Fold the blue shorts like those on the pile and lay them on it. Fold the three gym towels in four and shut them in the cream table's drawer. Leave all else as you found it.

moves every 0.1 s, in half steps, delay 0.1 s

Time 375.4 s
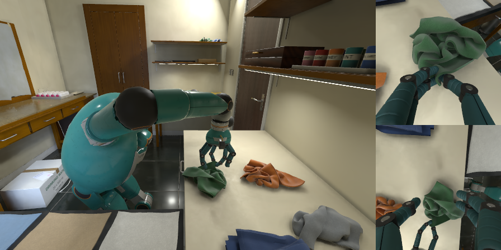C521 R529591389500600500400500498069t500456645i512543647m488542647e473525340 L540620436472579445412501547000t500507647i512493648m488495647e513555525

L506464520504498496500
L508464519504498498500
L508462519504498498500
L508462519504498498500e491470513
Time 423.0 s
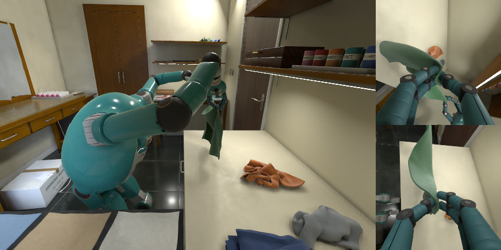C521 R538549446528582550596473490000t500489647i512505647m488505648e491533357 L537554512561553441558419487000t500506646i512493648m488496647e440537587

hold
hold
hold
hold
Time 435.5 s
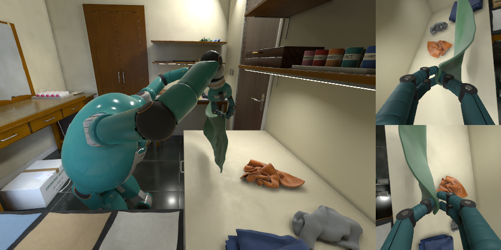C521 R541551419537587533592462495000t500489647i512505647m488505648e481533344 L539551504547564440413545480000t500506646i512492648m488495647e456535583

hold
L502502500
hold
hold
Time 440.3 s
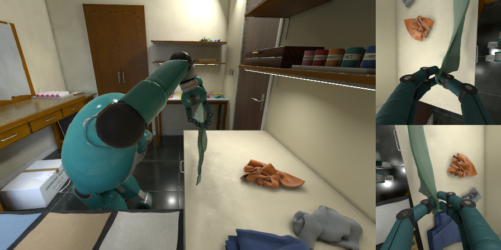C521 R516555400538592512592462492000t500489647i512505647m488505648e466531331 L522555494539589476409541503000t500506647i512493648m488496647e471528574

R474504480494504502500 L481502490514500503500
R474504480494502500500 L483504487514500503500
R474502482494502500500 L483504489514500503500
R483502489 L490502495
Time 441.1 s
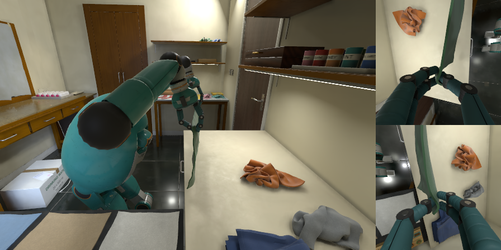C521 R508556395538592506592463492000t500489647i512505647m488505648e460530328 L517556491536592488408537508000t500506647i512493648m488496647e477524568

hold
hold
hold
hold
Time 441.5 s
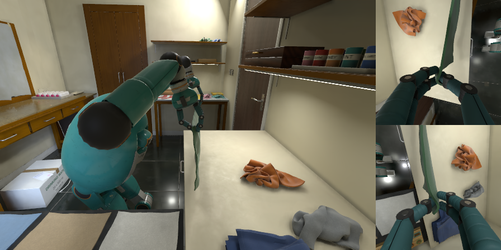C521 R508556395538592506592463492000t500489647i512505647m488505648e460530328 L517556491536592488408537508000t500506647i512493648m488496647e477524568

hold
hold
B500502500
B498505501
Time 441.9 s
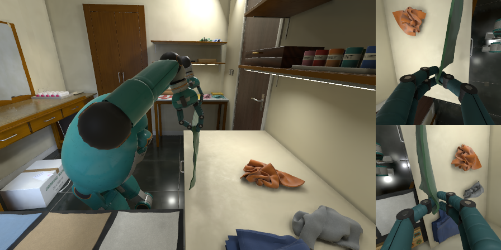C521 R508556395538592506592463492000t500489647i512505647m488505648e460530328 L517556491536592488408537508000t500506647i512493648m488496647e477524568

B496509502
B493513503
B491517503
B490521504
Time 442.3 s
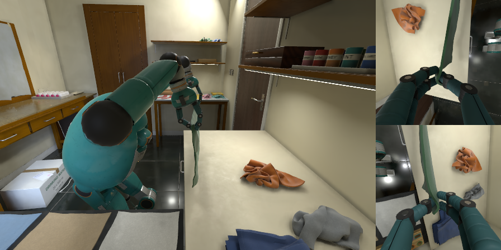C521 R507556400538592506593463492000t500489647i512505647m488505648e459530332 L515556497536593488407537507000t500506647i512493648m488496647e476524572

B489524505
B487528506
B486530506
B485532506
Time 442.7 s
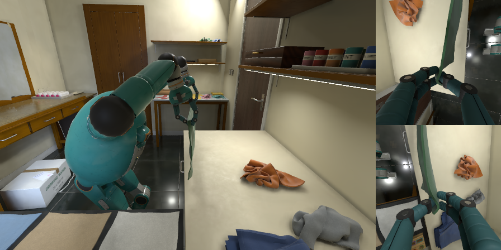C521 R504556413537592507593463494000t500489647i512505647m488505648e457530343 L510556510536593489407537506000t500506647i512493648m488496647e470524583

B484534507
B483536507
B482537508
B482537508
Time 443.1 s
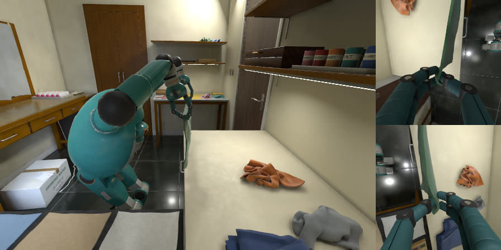C521 R498556431537592507593463496000t500489647i512505647m488505648e453530360 L503556528537592489407537504000t500506647i512493648m488496647e461524600

B481538508
B482538507
B483537507
B483535507
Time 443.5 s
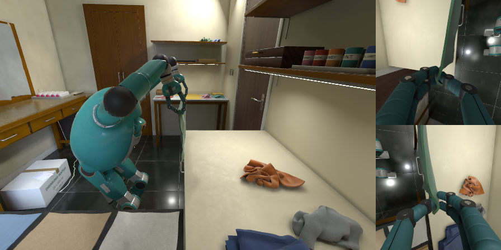C521 R492556451537592508593463498000t500489647i512505647m488505648e449530378 L495556547537592490407537502000t500506647i512493648m488496647e451524618

B484533507
B485532507
B486529506
B487527505
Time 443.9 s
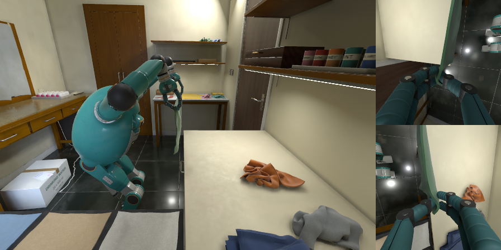C521 R487556468537592509593463500000t500489647i512505647m488505648e445530394 L487556564537592491407537500000t500506647i512493648m488496647e442524635

B489523505
B490520504
B492516503
B494512502
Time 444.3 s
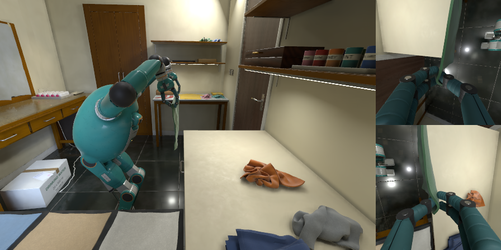C521 R483556479537592509593463501000t500489647i512505647m488505648e442530406 L482556575537592491407537499000t500506647i512493648m488496647e435524646

B496508502
B498504501
hold
hold
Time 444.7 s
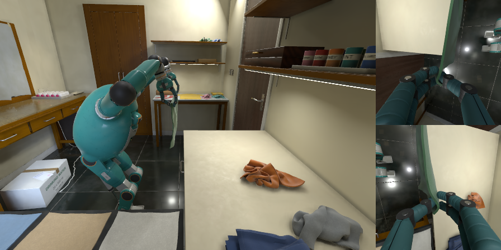C521 R481556482537592509593463502000t500489647i512505647m488505648e440530410 L480556579537592492407537498000t500506647i512493648m488496647e432524650

hold
hold
hold
R502522500500500502500 L502522500500500502500
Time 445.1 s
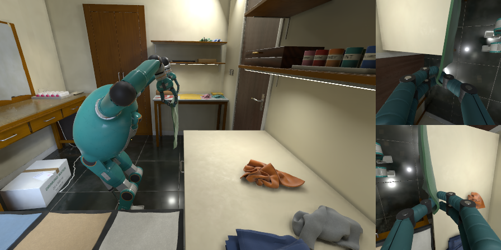C521 R481556482537592509593463501000t500489647i512505647m488505648e440530410 L480556579537592492407537498000t500506647i512493648m488496647e433524650

R504544500500500506500 L502542500500500506500
R504552498500500508500 L504552502500500508500
R504550500500500508500 L504550502500500506500
R502550500500500506500 L502550502500500506500
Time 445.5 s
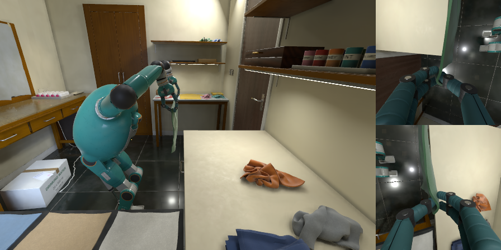C521 R482565482533594509594467501000t500489647i512505647m488505648e441533409 L481565579533594492406533498000t500506647i512493648m488496647e433527651

R504550500500500506500 L504550502500500508500
R504552498500500506500 L504552502500500508500
R504552500500500506500 L504552502500500506500
R504550498500500508500 L504550502500500506500e504510502
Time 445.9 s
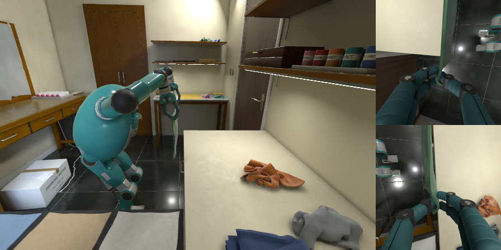C521 R483576482529595509596471501000t500489647i512505647m488505648e441537408 L482576579528596492404528498000t500506647i512493648m488496647e435530652

R504550500500500508500e504512498 L504550502500500506500
R504550500500500506500 L502548500500500506500
R504550500500500506500 L502550502500500506500
R504550498500500506500 L504552502500500506500
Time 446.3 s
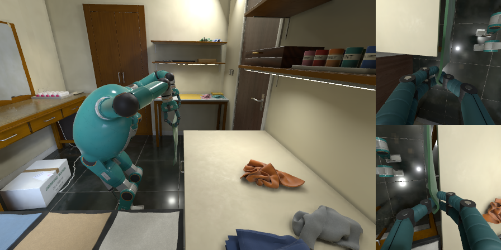C521 R484587482523597509597476501000t500489647i512505647m488505647e443540408 L482587579524597492403524498000t500506647i512493648m488496647e436533652

R504550498500500506500 L504552502500500508500
R504550500500500508500 L504550502500500508500
R504548500500500506500 L504546502500500506500
R502528500500500504500 L502528500
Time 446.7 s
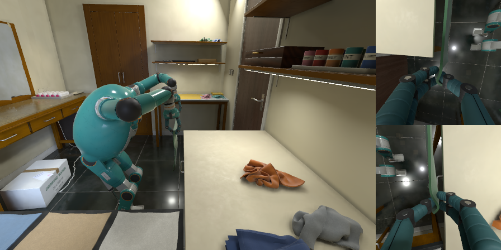C521 R485598482518598509598482502000t500489647i512505647m488505647e445545408 L483598580518598492402518498000t500506647i512493648m488496647e439537652

R500508498
hold
R500500500
hold
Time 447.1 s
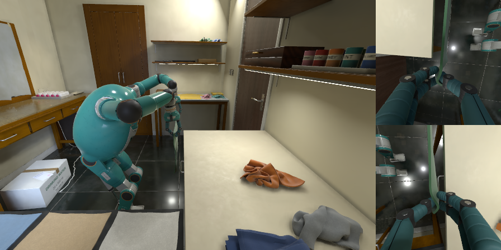C521 R485601482517598509599483502000t500489647i512505647m488505647e445546408 L483601580518598492402518498000t500506647i512493648m488496647e440539652

R500500500
L500498502
L498498502
hold
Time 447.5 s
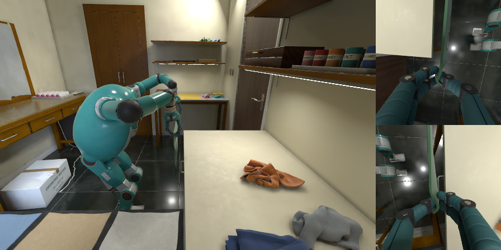C521 R485601482517598509599483502000t500489647i512505647m488505647e445546408 L483601580518598492402518498000t500506647i512493648m488496647e440539652

hold
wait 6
B506500500
B519501500
B533501500
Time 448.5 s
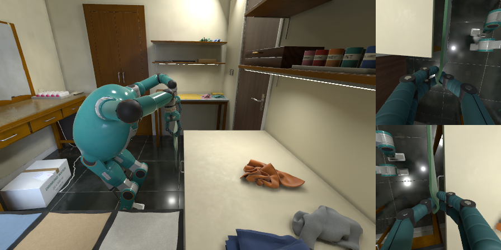C521 R485600482517598509598483502000t500489647i512505647m488505647e446546408 L483600580518598492402518498000t500506647i512493648m488496647e441539652

B546501500
B555500501
B559500501
L502500500 B560501500
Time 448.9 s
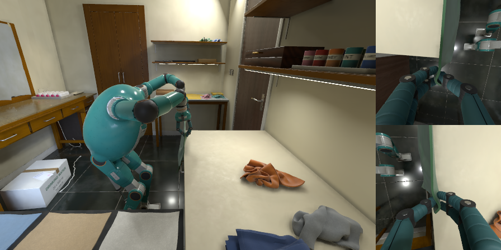C521 R504601483517598509598483502000t500489647i512505647m488505647e464546408 L502600581518598492402518498000t500506647i512493648m488496647e459539653

B557501500
B551501500
B541501500
B528500500
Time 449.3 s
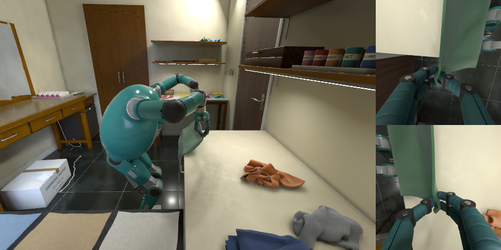C521 R529601483517598509599483502000t500489647i512505647m488505647e490546409 L528601582517598492402517498000t500506647i512493648m488496647e484539653

B514500501
hold
hold
hold
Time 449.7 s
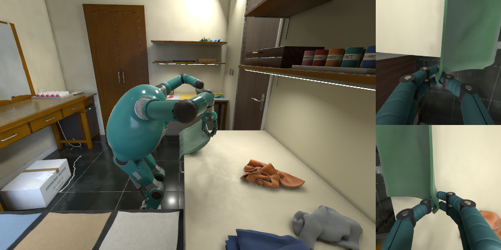C521 R537601484517598509599483502000t500489647i512505647m488505647e498546410 L535601582517598492402517498000t500506647i512493648m488496647e491539654

hold
hold
hold
hold
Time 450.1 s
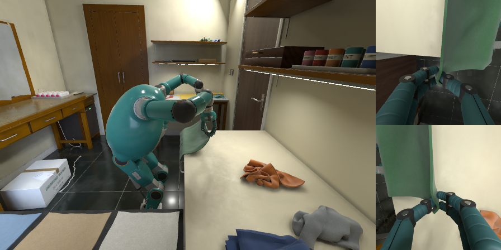C521 R537601484517598509599483502000t500489647i512505647m488505647e497546410 L535600582518598492402518498000t500506647i512493648m488496647e491539654

hold
hold
hold
R516508500 L516508500
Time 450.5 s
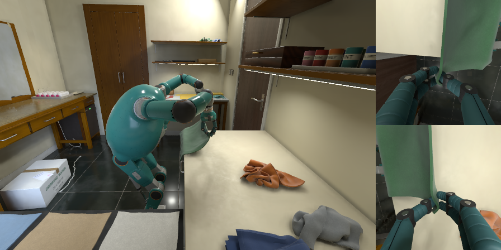C521 R537601484517598509599483502000t500489647i512505647m488505647e497546410 L535600582518598492402518498000t500506647i512493648m488496647e491539654

R532516501500500502500 L532516501500500502500
R538520501 L540520501
R538518501 L540518503500500502500
R536518501500500500500 L538518503
